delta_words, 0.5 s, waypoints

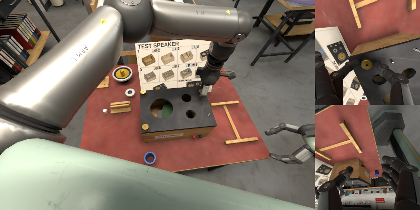R 428 508 147, -57 82 7, -12 1 -99, 70, tips 0 -45 145, 23 44 147, 0 43 147, -23 43 147. L 206 509 395, 0 100 1, -26 0 -97, 33, tips 0 26 145, 23 -103 129, 0 -25 146, -23 -102 129. Base. Camera 1472, 0 85 53, 100 0 0

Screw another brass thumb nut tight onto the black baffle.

R right 0 open 1t500500500i500500500m500500500r500501500 L right 0 tipaway 0 close 25t500494499i500501500m500506500r500500500 B500500500
